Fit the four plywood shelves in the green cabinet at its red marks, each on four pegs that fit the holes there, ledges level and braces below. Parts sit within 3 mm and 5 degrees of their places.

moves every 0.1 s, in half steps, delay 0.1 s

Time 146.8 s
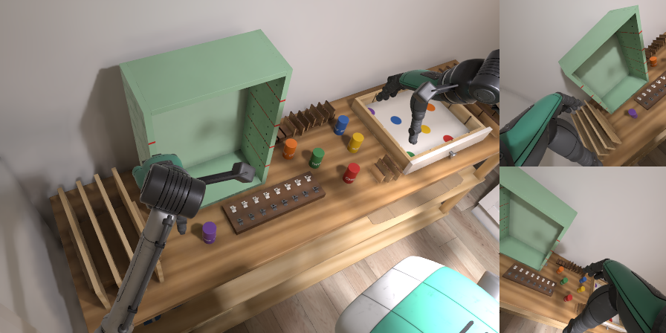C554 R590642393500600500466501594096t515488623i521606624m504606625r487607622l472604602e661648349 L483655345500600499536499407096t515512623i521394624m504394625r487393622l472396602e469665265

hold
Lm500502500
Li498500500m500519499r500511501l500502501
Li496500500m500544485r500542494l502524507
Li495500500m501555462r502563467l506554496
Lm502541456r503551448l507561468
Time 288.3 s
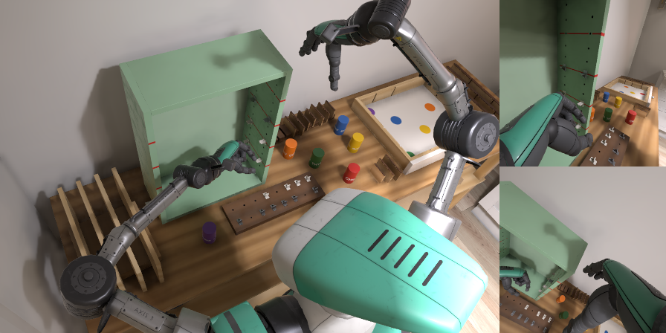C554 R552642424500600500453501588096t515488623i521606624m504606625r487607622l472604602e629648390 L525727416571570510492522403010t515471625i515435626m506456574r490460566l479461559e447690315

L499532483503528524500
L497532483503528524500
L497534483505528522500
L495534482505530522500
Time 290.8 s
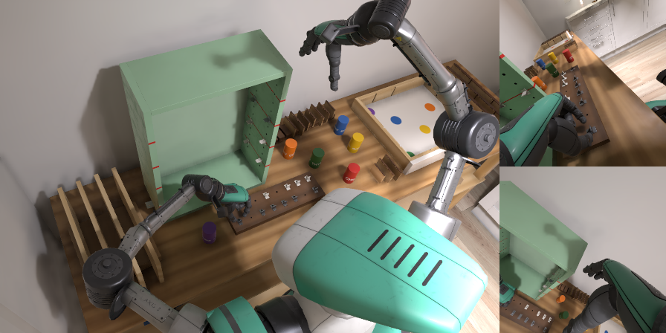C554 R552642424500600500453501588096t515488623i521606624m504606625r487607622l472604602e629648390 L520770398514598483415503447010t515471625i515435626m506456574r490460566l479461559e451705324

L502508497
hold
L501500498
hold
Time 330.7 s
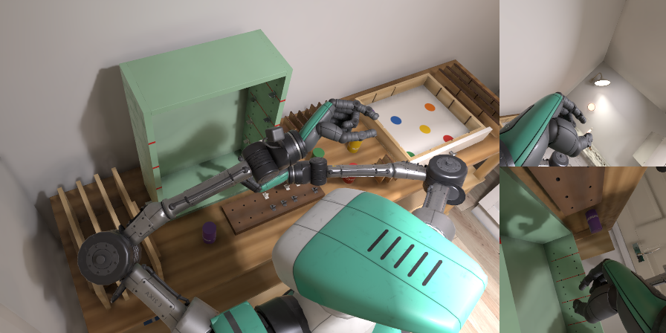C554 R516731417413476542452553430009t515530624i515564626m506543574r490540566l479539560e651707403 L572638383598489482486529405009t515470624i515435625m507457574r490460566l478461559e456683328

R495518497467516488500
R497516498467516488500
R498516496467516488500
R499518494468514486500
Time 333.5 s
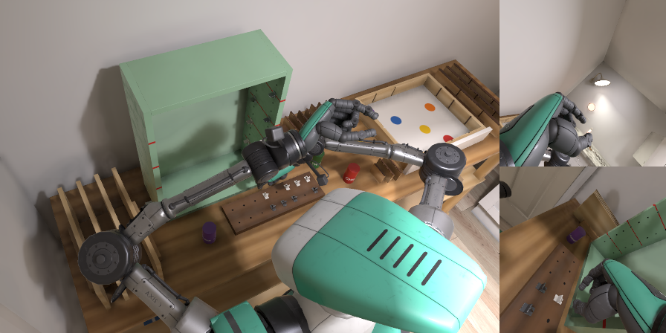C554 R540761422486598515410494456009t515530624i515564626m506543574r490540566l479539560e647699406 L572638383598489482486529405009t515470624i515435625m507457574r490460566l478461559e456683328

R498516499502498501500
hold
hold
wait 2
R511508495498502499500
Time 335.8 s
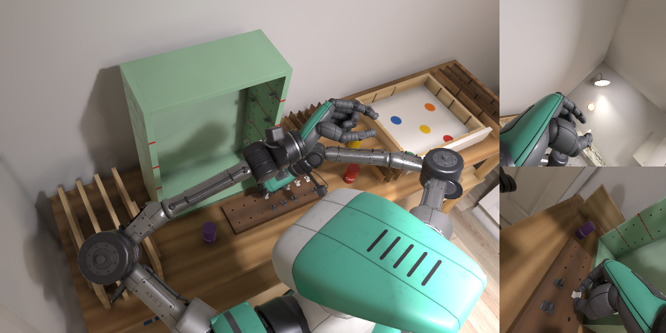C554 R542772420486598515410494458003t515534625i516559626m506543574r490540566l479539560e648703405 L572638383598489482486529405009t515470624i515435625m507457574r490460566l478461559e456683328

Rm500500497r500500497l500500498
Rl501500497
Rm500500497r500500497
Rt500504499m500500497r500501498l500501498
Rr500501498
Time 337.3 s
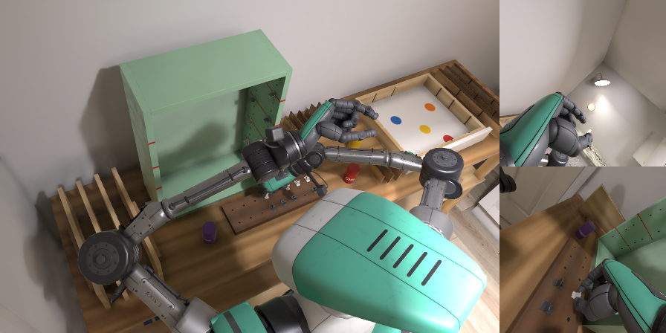C554 R542771420486598515410494458002t515533624i516557626m506543569r490541561l478540556e648703405 L572638383598489482486529405009t515470624i515435625m507457574r490460566l478461559e456683328

hold
R501498498
hold
hold
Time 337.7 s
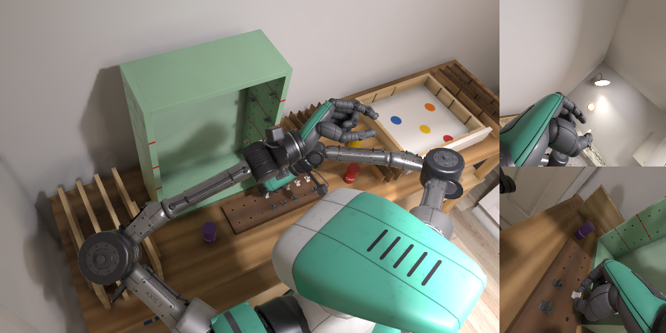C554 R542771420486598515410494458002t515533624i516557626m506543569r490541561l478540556e648703405 L572638383598489482486529405009t515470624i515435625m507457574r490460566l478461559e456683328

R500486500
R500470500
R501450498e508480496
R499436494e508474496
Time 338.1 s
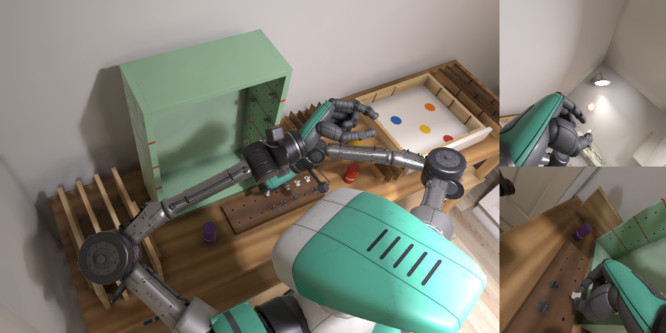C554 R542766420486598515410494458002t515533624i516557626m506543569r490541561l478540556e649702405 L572638383598489482486529405009t515470624i515435625m507457574r490460566l478461559e456683328

R490438486492510502500
R479454477482522505500
R467470473477526506500
R462486475476526508500
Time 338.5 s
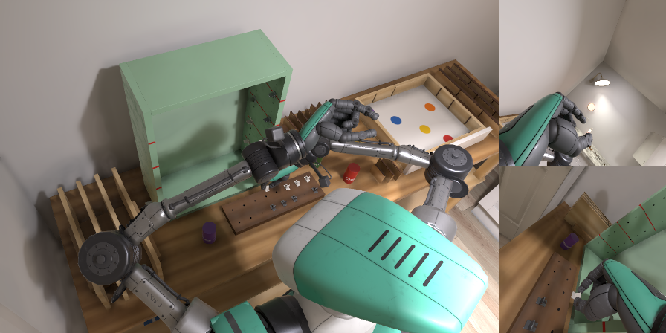C554 R539755416485599508406488468002t515533624i516557626m506543569r490541561l478540556e650698404 L572638383598489482486529405009t515470624i515435625m507457574r490460566l478461559e456683328

R455494477476526508500
R451498477476526508500
R448500477475526510500e471496515
R447500479473524511500
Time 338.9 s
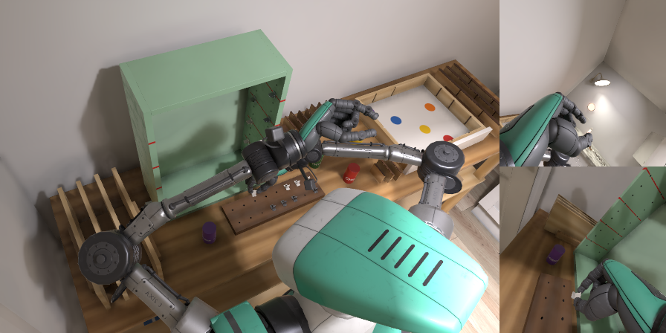C554 R529753411480598493403479490002t515533624i516557626m506543569r490541561l478540556e645698406 L572638383598489482486529405009t515470624i515435625m507457574r490460566l478461559e456683328

R444500482473522511500
R443500484472522510500
R442502486472522510500
R440502489471520512500
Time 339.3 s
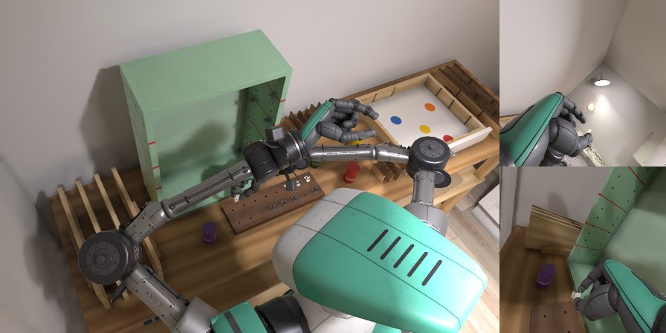C554 R516753406470593477405472512002t515533624i516557626m506543569r490541561l478540556e637698410 L572638383598489482486529405009t515470624i515435625m507457574r490460566l478461559e456683328

R439500491471520512500e453504512
R438500492471520512500e452500511
R438500495471518512500e450506510
R440504496469518511500
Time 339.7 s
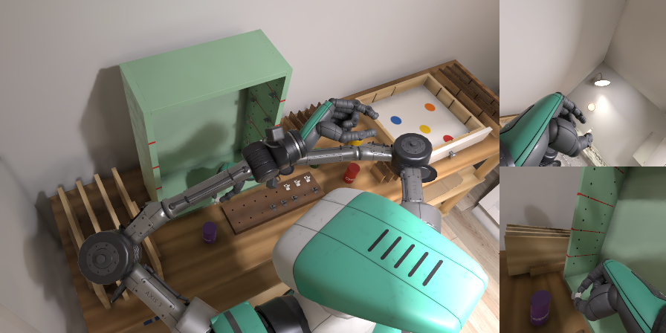C554 R502753404458583463410470532002t515533624i516557626m506543569r490541561l478540556e627700413 L572638383598489482486529405009t515470624i515435625m507457574r490460566l478461559e456683328

R440504501469518511500
R440502504469516511500
R442502507470518509500
R445502514468518508500
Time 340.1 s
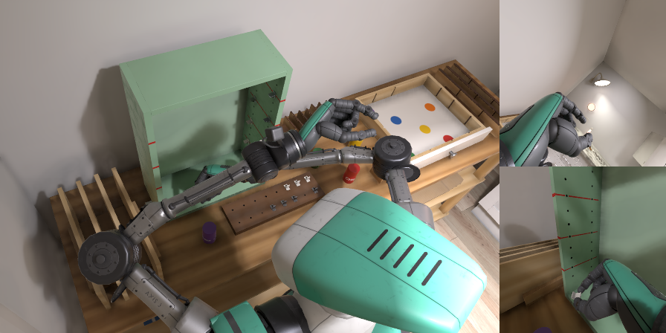C554 R488754403447569450418473550002t515533624i516557626m506543569r490541561l478540556e617705414 L572638383598489482486529405009t515470624i515435625m507457574r490460566l478461559e456683328

R450500522470518506500
R456504526470520506500
R460500531471520507500
R465504535470520506500
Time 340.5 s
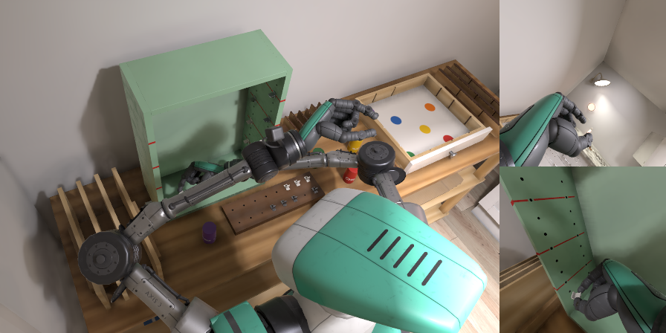C554 R477754408437554444427483566002t515533624i516557626m506543569r490541561l478540556e608711413 L572638383598489482486529405009t515470624i515435625m507457574r490460566l478461559e456683328

R469504540470522506500
R475502541471522507500
R482500548473522511500
R489500553475522512500
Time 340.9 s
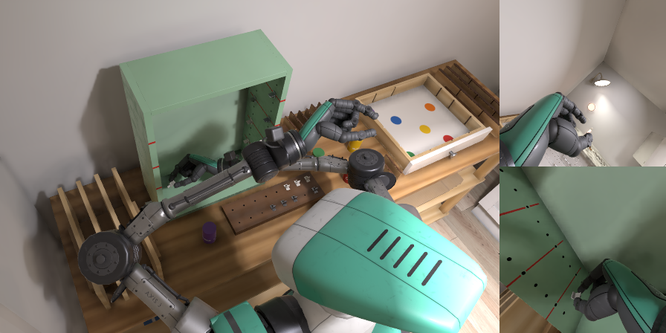C554 R471753416426537444439496579002t515533624i516557626m506543569r490541561l478540556e603717411 L572638383598489482486529405009t515470624i515435625m507457574r490460566l478461559e456683328

R496502550480522513500
R495502544482520512500
R483502525488514511500
R472502506494508506500
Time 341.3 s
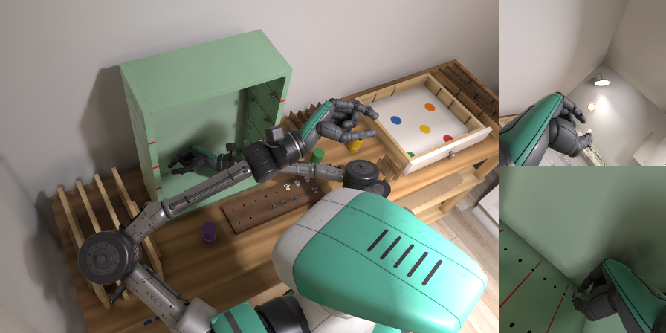C554 R468753427415522452451504587002t515533624i516557626m506543569r490541561l478540556e602726409 L572638383598489482486529405009t515470624i515435625m507457574r490460566l478461559e456683328

R473500494499502502500
R480498494
R488498497
hold
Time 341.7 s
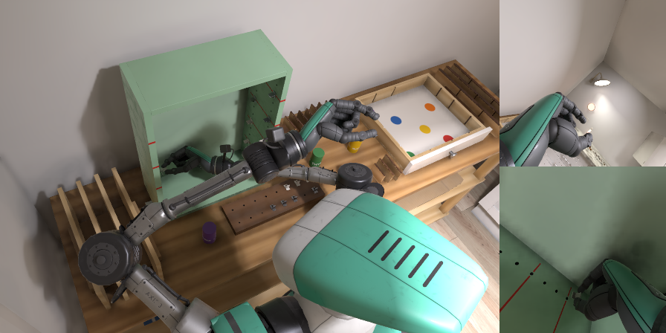C554 R464754426413520454454504589002t515533624i516557626m506543569r490541561l478540556e597728407 L573638382598489482486529405009t515470624i515435625m507457574r490460566l478461559e456683328

hold
hold
R490498493498498499500
R484498487497498498500
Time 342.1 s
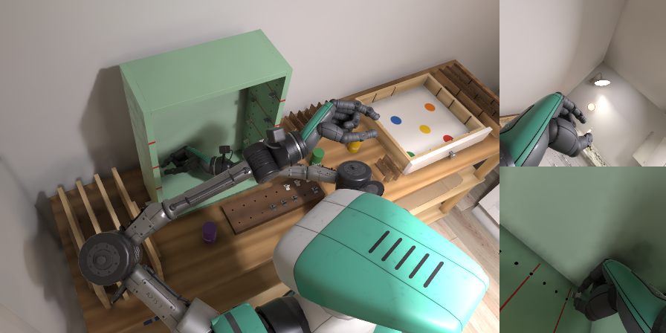C554 R463754426413520455455504589002t515533624i516557626m506543569r490541561l478540556e596726407 L573638382598489482486529405009t515470624i515435625m507457574r490460566l478461559e456683328

R479496481495498497500
R482498483495500497500
R489498488
R496498495
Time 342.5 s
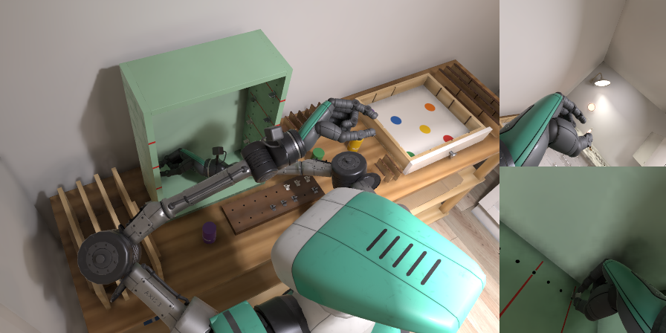C554 R459754423413520456456507590002t515533624i516557626m506543569r490541561l478540556e592719409 L572638383598489482486529405009t515470624i515435625m507457574r490460566l478461559e456683328

hold
Rt502505499i501496499m500500499l501500499
R500500500
hold
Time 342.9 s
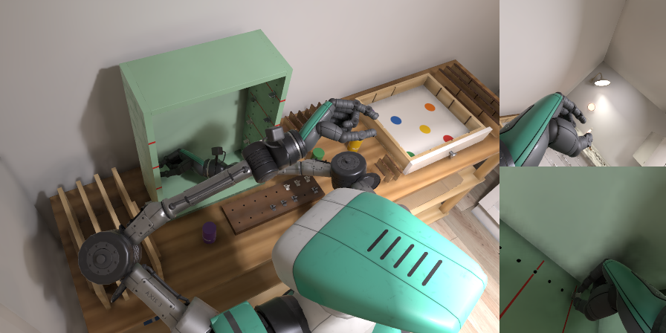C554 R459754423413520456456507590002t516533624i516557626m506544569r490541561l479540555e591718409 L572638383598489482486529405009t515470624i515435625m507457574r490460566l478461559e456683328

hold
R503498499
R504500501
R503500502502500501500
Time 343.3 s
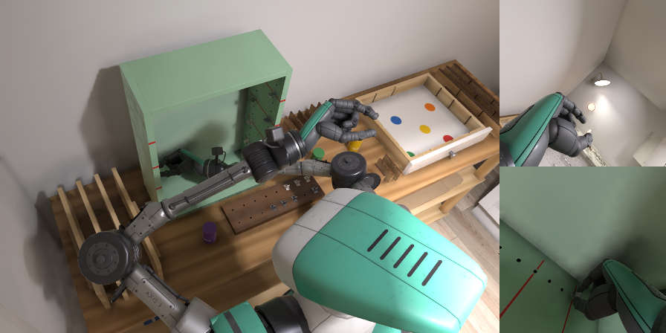C554 R459754423413520455456507590002t516534624i516557626m506544568r490541561l479540555e591718409 L572638383598489482486529405009t515470624i515435625m507457574r490460566l478461559e456683328

hold
R501500498
Rt499504499i500495498
hold
